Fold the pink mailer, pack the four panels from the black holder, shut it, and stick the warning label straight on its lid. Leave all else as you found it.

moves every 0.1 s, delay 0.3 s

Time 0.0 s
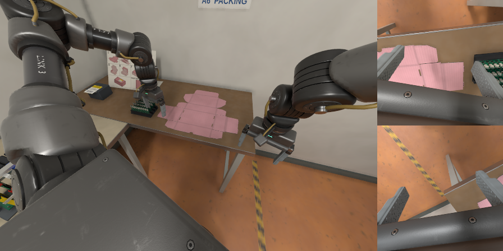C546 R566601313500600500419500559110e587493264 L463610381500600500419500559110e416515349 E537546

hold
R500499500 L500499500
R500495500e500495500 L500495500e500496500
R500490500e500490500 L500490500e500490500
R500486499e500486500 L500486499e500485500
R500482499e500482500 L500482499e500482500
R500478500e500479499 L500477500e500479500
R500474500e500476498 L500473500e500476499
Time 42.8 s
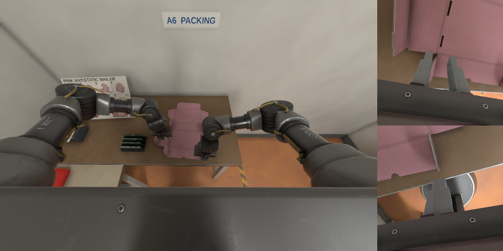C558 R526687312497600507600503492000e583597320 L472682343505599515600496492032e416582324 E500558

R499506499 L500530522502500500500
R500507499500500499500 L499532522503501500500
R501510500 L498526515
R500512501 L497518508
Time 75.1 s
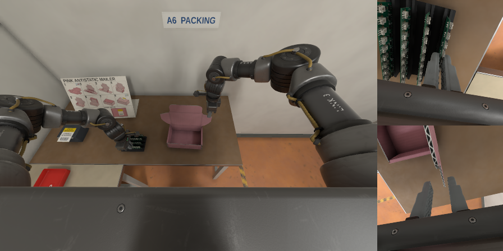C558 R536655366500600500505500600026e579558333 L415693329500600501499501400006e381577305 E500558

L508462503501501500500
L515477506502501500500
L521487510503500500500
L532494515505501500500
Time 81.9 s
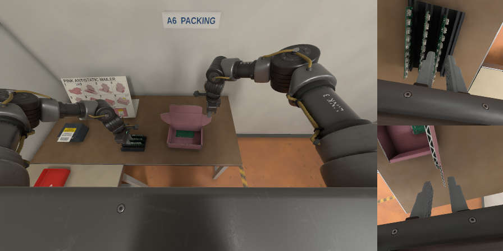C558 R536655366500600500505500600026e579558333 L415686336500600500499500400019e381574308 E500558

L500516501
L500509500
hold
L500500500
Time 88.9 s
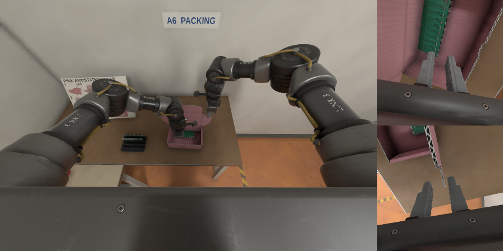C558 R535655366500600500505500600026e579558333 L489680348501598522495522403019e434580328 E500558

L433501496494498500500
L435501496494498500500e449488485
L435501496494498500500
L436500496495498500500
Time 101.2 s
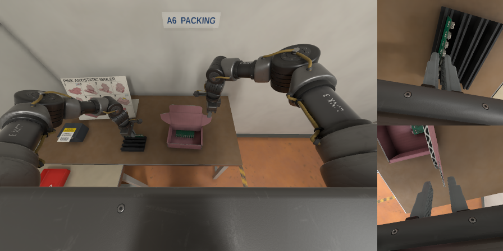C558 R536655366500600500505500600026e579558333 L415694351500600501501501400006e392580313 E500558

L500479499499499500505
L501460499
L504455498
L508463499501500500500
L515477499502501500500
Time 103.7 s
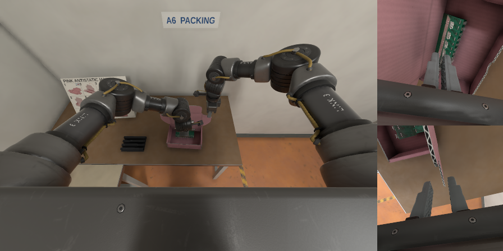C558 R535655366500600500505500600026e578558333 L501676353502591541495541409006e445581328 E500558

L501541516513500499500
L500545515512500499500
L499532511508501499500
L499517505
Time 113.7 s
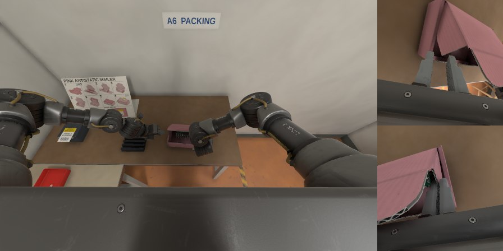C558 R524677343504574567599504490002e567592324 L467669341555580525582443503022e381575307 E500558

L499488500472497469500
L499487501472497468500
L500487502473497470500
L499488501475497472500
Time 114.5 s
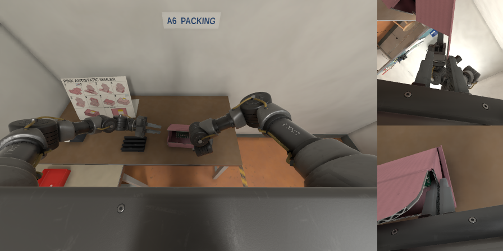C558 R524677343504574567599504490002e567592324 L466660342599513493514427567022e386601296 E500558

L519499499
hold
L500499500500500500500
hold
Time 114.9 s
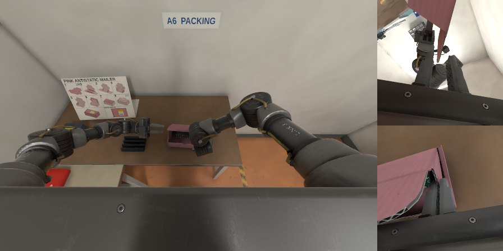C558 R524677343504574567599504490002e567592324 L473658342600500494505433574022e390606295 E500558

L500500500
hold
L505500501
L511500502500501500500
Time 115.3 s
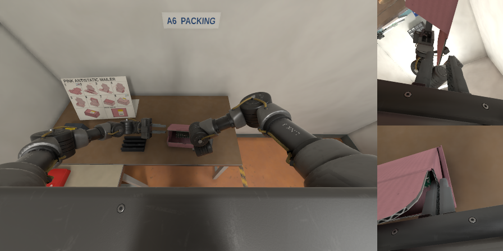C558 R524677343504574567599504489002e567592324 L474658342600500494504433574022e390606295 E500558

L515500503
L514501501
L510501500
L504500499
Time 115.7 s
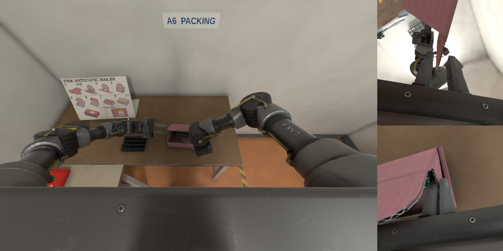C558 R524677343504574567599504489002e567592324 L478658343600500493505433574022e392607297 E500558

hold
hold
hold
R500500500500500500540 L500500500500500500494
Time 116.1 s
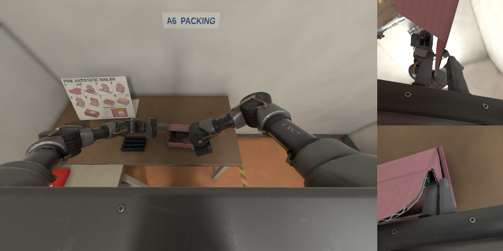C558 R524677343504574567599504489002e567592324 L480658343600500493505433574022e393607297 E500558

R500500500500500500540
R500500500500500500540 L500500500500500500494
R500500500500500500540 L500500500500500500494
R500500500500500500531
L500500499500500500497
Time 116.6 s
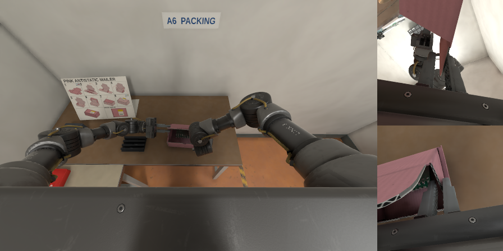C558 R524677343505574567599503489025e567592324 L480658343600500493505433574015e393607297 E500558

hold
L500500500500500500497
hold
hold
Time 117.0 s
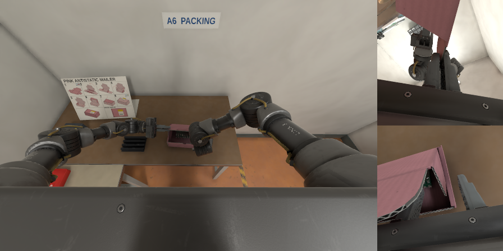C558 R524677343505574567599503489056e567592324 L480658343600500493505433574005e393607297 E500558

R500495495500499501500e496496502
R499486487499497502500e487483507
R499484485498497502500e482474510 L500500499500500500504
R501488491498498501500e487477508
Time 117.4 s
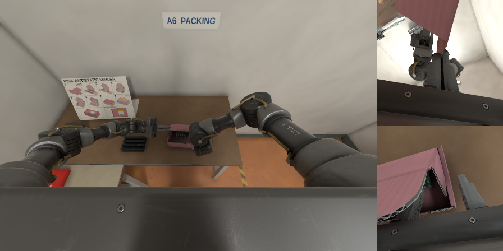C558 R524676342504574567599504490056e566591324 L480658343600500493505433574002e393607297 E500558

R509495496497498502500e511484507
R520498498495495504500e547484508
R529499500494493506500e575480505 L501502499507500500500
R531498501494492507500e586478498 L501506495519500499500
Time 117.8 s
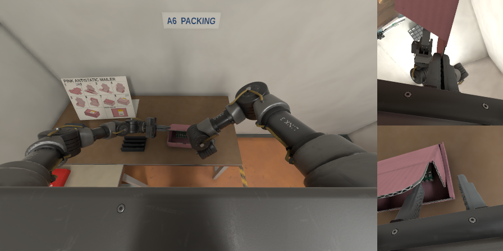C558 R526671338499576564600507494056e564583328 L480658343600500493505433574002e394607297 E500558

R525496503494493507500e576480492 L500510492533500498500
R514496506495493506500e554484491 L500514491545500496500
R505497516494492507500e547489488 L500516493553500496500
R502497530492489510500e551496481 L499518496556500496500
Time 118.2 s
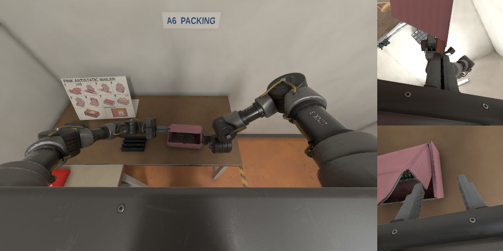C558 R536671338487581557599514502056e593575328 L479660341600500493504417555002e393608297 E500558

R502497541489486512500e549501478 L499516499555500496500
R504497546488484514500 L501515502555500496500
R501497541489485513500 L502512505552500496500e524514500
R494498529492489510500 L501510506546500497500e525515499
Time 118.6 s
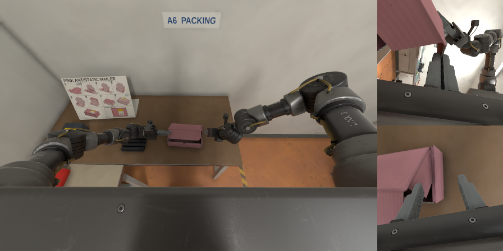C558 R538670349469584544595527514056e613572321 L480667339600500493499402482002e398611297 E500558

R484502519494492507500 L500507505534500498500e519511499
R475506514495494506500 L499504503517499499500
R462509514494493506500 L499499499493499501500
R449513516493491507500 L499494495467500503500
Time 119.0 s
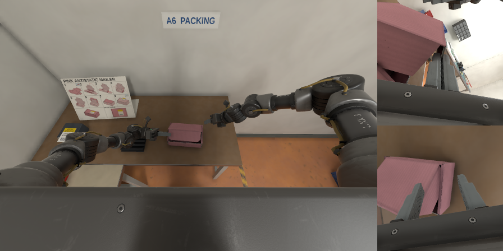C558 R536670362451583526587543525056e613572321 L480671341600500493495433426002e407617297 E500558

R445514517493491508500 L499489494451500503500
R451513514494492507500 L499487494446500504500
R465511509496494505500 L499489496458500503500
R479510504 L499494497479501502500
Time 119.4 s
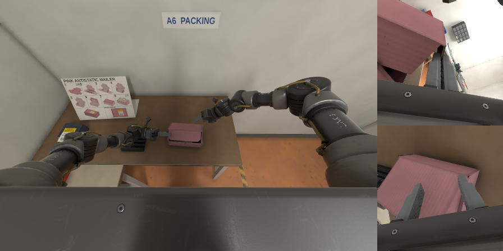C558 R517675368440579512578555530056e594580326 L480669340600500493497411455002e402614297 E500558

R485514500499499501500
R486519499 L500500500500500500500
R485521497
R487517497
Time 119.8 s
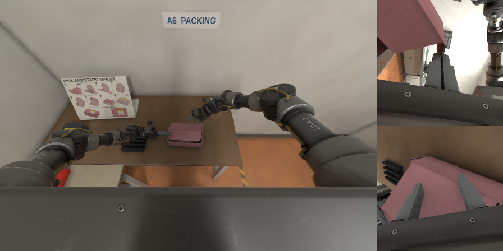C558 R506680371436577505574559532056e580586326 L480666339600500493500400492002e397610297 E500558

R491511497 L500500499
R497505498
hold
hold
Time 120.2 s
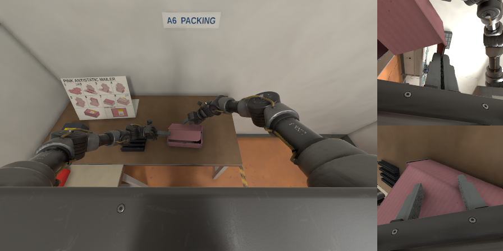C558 R501686370436577504574560532056e574592324 L480666339600500493499400491002e398611297 E500558

hold
L501500500500500500536
hold
hold
hold
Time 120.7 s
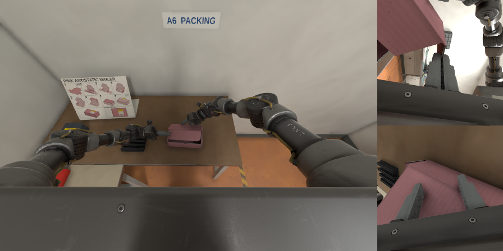C558 R500687369436577505574559532056e573593323 L480666339600500493499400491002e398611297 E500558

hold
hold
L493500500
L481500501
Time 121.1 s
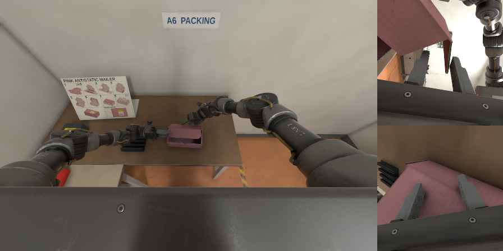C558 R500687369436577505574560532056e572593323 L480666339600500493499400491038e398611297 E500558

L477499501
L484497501
L492493500
L496487500
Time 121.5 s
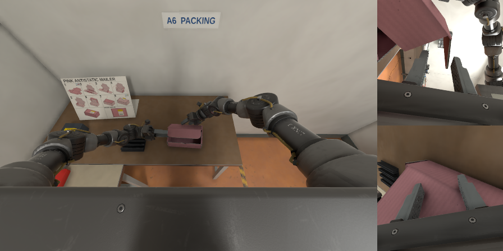C558 R500687369436577505574560532056e573593323 L474666339600500493499400491038e395610296 E500558

L498480499
L500474499499499501500
L503475499497497502500
L507482500495494504500
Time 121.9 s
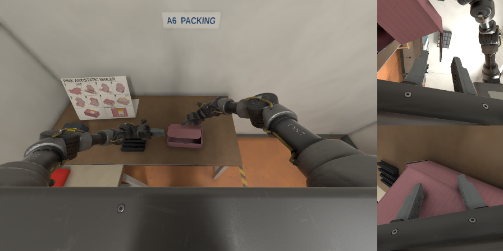C558 R500687369436577505574560532056e573593323 L471661339600500494499400491038e390606296 E500558

L514491500492489506500
L521496501489484509500
L527499501485479511500
L530500501483476513500
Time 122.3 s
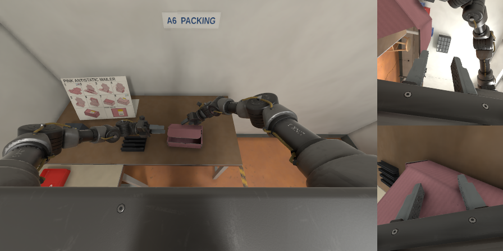C558 R500687369436577505574560532056e573593323 L475654339600505503505400499038e383598295 E500558

L531501501482474514500
L531502501482474515500e508500508
L530502500482475515500
L528502500482475514500
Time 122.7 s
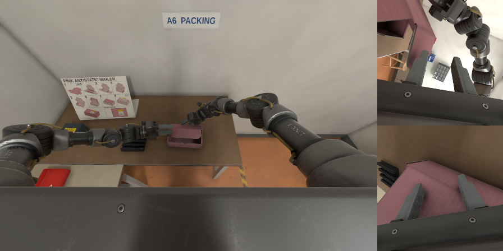C558 R500687370436577505574560532056e573593324 L485653340594523527517404522038e379596293 E500558

L522502499486480511500
L512502499492487507500
L504507499496494504500
L501515497498497502500
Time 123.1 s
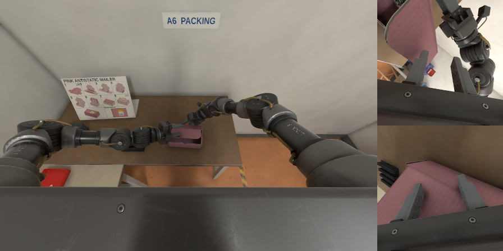C558 R500687369436577505574560532056e572593323 L498654339571551548521419555038e388598300 E500558

L500520498
L500523499e506511497
L500521504
R500500500500500500500 L501517508
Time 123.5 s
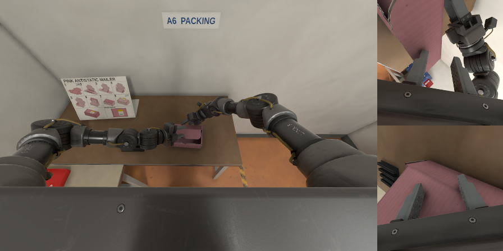C558 R500687369436577505574560532056e573593323 L500659339566556550521422559038e392602301 E500558

L501513512
L501509512
L501511509
L500518503
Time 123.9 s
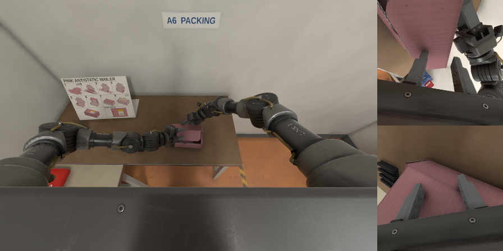C558 R500687370436577505574559532056e573593324 L500666341566556550521422559038e394604301 E500558

L500519499
L499512499
L500504501
hold
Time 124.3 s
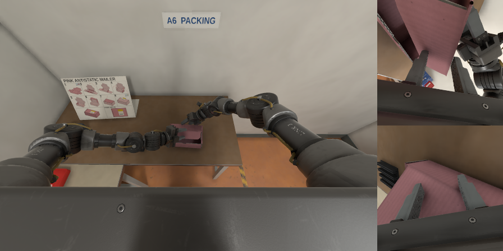C558 R500687370436577505574559532056e573593324 L500672342566556550521422560039e396607300 E500558

hold
L500508500
L500514499
L500516497
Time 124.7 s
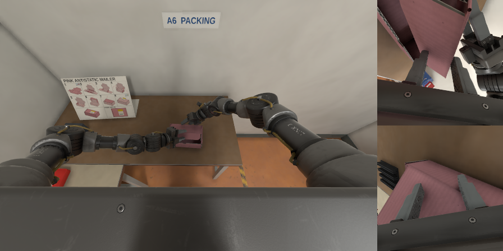C558 R500687370436577505574559532056e573593324 L500673342566556550520422559038e396607300 E500558

L499513497
L499511496
R500499500499501498500 L499509496
R503490502496506490500 L499506496
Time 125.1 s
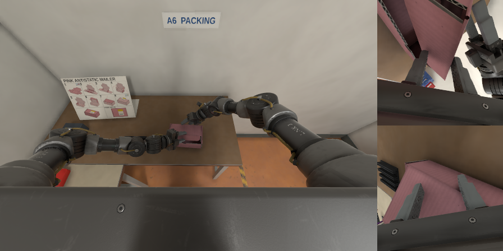C558 R500687370436577505574559532056e573593324 L500678341566556550520422559039e398610298 E500558

R507480502494512479500 L499504496
R511474494491517471500
R514476481490519466500e464456512
R518483461491518467500e467466507
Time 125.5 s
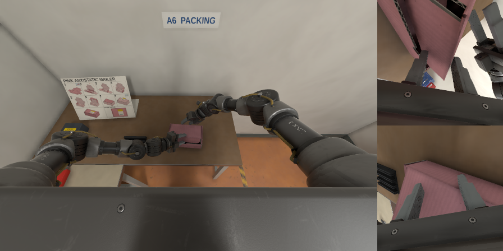C558 R501683370448585506584549523056e571586326 L500680339566556551521422559039e398612296 E500558

R520493449492515472500e474481502
R515504460495509483500
R506510481 L500499500
R502512493499501498500 L497496496
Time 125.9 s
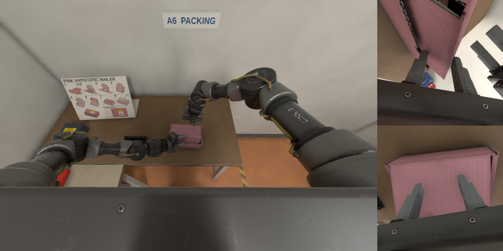C558 R509676356490599502599510496056e560572330 L500681339566556550521422559039e399612296 E500558

R500510497 L492490491e489493499
R499510496 L480480482
R499512495 L467472477
R499513495 L452476483501497501500
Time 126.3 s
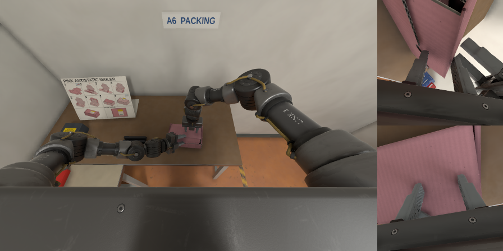C558 R510680351497600501600503492056e557575329 L498679336566556550521422559038e395611295 E500558

R499514496 L441485494502494502500
R499514497 L435490500502493502500e457474472
R499513498 L435491501501493501500e460471472
R499509498 L435490500502493501500e463470471
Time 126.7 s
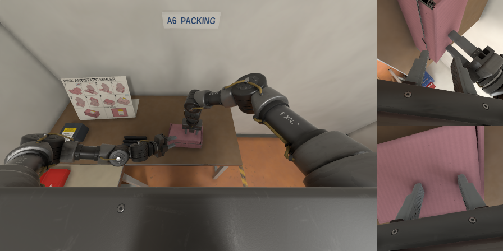C558 R510685350497600501600503492056e556578328 L480670330562557554520422559038e379603287 E500558

R499507499 L435491499502493502500
L435491500502494502500
R499502499 L435490501502493502500
R499500499 L435490501502493502500
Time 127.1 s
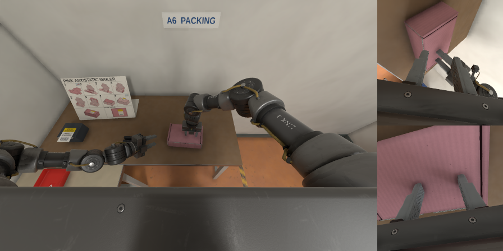C558 R510688349497600501600503492056e555581327 L453666330555557561516421559038e363590275 E500558

R499498499 L435491500501493502500
L434491499501493502500
L435491499502493502500
L436490500502493502500
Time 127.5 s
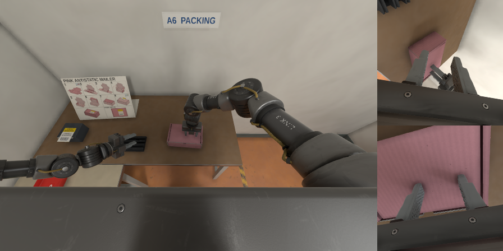C558 R510688349497600501600503493056e555581327 L425662330547557567512420559038e353578261 E500558

L436491500502493502500
L436491500502493502500
L435490500502493502500
L435490500501493502500
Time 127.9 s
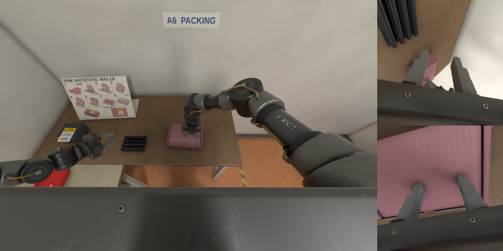C558 R510688349497600501600503492056e555581327 L398658329539556573509419558038e349567250 E500558

L435491499501493502500
L435491499502493503500
L436490500502493503500
L435490500502493502500
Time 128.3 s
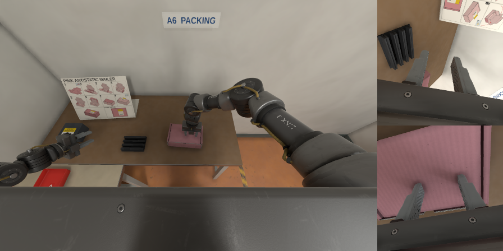C558 R510688349497600501600503492056e555581327 L371654329530556578505418557038e347560243 E500558

L435490499502493502500
L435491499501493502500
L435490500501493502500
L435490499502493503500
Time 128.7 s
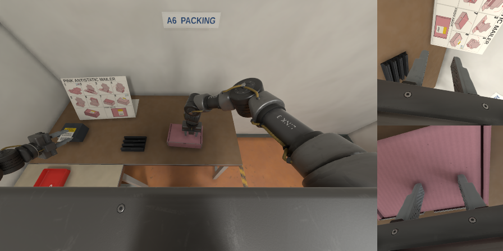C558 R510688349497600501600503492056e555581327 L343650328520554582502416555038e347558241 E500558

L439491499502493503500e503516514
L462495500
L487497502
L500501500500499500500
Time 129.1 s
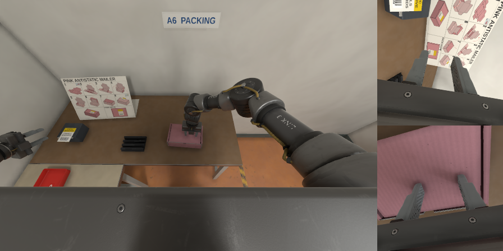C558 R510688349497600501600503492056e555581327 L316646327511553584500416554038e348563245 E500558

hold
hold
hold
R500499500
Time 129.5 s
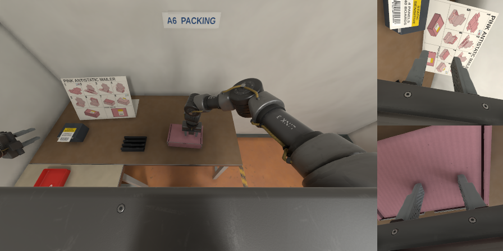C558 R510688349497600501600503492056e555581327 L313646328509553584499415553038e348565246 E500558

Re501500501 L500503500e500503499
Re502501502 L500506500e500506499
Re503502503 L501509499e500510500
Re504503504 L500511500e500512500
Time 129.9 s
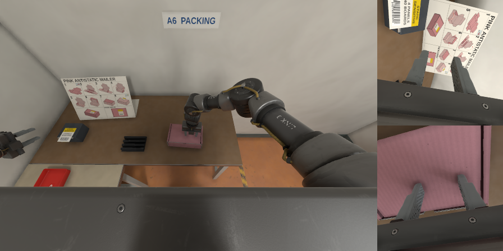C558 R510688349497600501600503492056e556580327 L313646328509553584499415553038e348565246 E500558

R500499500e505504505 L500515500e500515500
R500499500e506504505 L500517500e500517500
Re505505505 L500518500e500518500
Re505505504 L500520500e500520500
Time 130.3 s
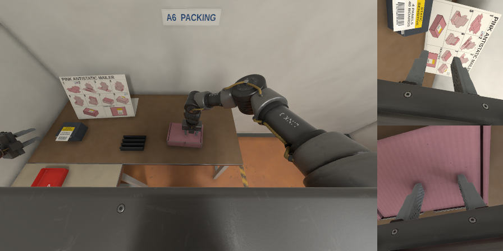C558 R510684349497600501600503492056e556577328 L313646328509553584499415553038e348564246 E500558

Re505506504 L501521500e500522501
Re505506504 L500522500e500522501
Re505507504 L500522500e500522500
Re505506503 L500521499e499521498
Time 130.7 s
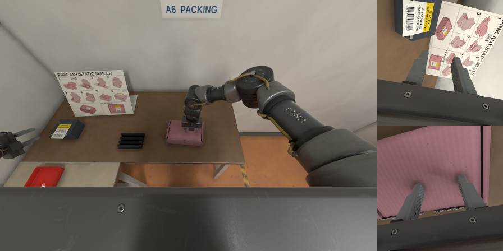C558 R510674349497600501600503492056e559571330 L313646328509553584499415553038e348565246 E500558

Re504506503 L500519499e499519498
Re503506502 L500517500e500518499
Re502505502 L501515500e500516500
R500501500e502504501 L501513500e500513500
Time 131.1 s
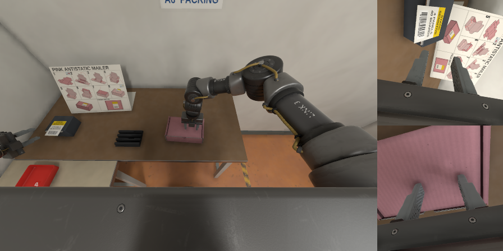C558 R510665349496600501600504492056e562564332 L313645328509553584499415553038e348565246 E500558

Re501504501 L501511500e500511500
Re501503501 L500508500e500508500
L500504500
hold
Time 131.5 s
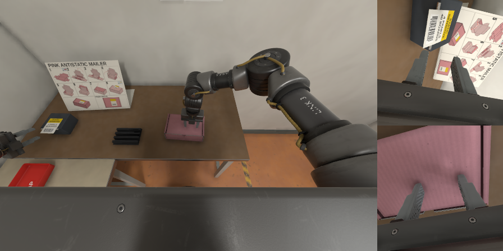C558 R510659349497600501600504492056e563560332 L313646328509553584499415553038e348565246 E500558

hold
hold
hold
R500488500500500500460 L497510507503501500492
R500475500500500500460 L495520514505502500500
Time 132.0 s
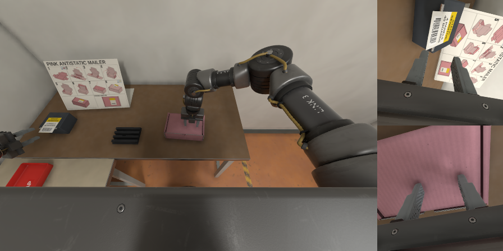C558 R510658349497600501600503492056e563559333 L313645328509553584499415553038e348565246 E500558

R500472502500500500460 L497524515505503500500e520565517
R501479504500500500460 L498518510504501500500e520553510
R502484506500500501471 L499511507e516537508
R504486508501500502500 L501507510501500500500e514526510
